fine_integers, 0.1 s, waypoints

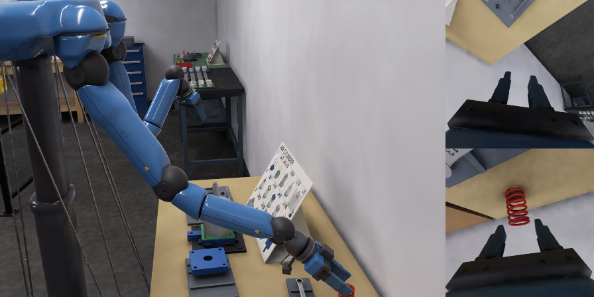R 725 -408 84, 74 -21 -64, 27 96 0, 58. L 383 467 332, 39 33 -86, -65 76 0, 36. Base. Camera 332 -1467 843, 7 94 -32, 100 -9 -3
72479,-40798,8419,3104,22524,-1421,5838,38258,46684,33161,-9048,24604,2486,3581,0,0,0

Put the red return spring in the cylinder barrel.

72802,-40903,7778,2960,22581,-1467,5838,38163,46700,33179,-8985,24618,2412,3581,36,-64,5
